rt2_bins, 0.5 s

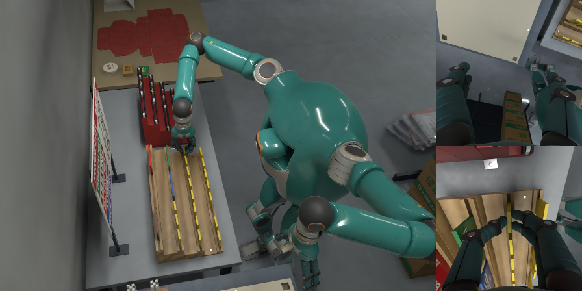R 369 -277 873, 0 -1 -100, -97 26 0, 4, tips 0 -11 146, 12 11 146, -12 10 147. L 332 407 1155, 0 0 -100, 0 -100 0, 126, tips 0 75 145, 12 -74 147, -12 -74 147. Base. Camera 717 689 2083, -30 -58 -76, -90 42 4

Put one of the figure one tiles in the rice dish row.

0 127 127 140 128 128 128 255 128 140 121 128 119 123 128 119 123 128 128 128 128 128 128 0 128 128 128 128 128 128 128 128 128 128 128 128
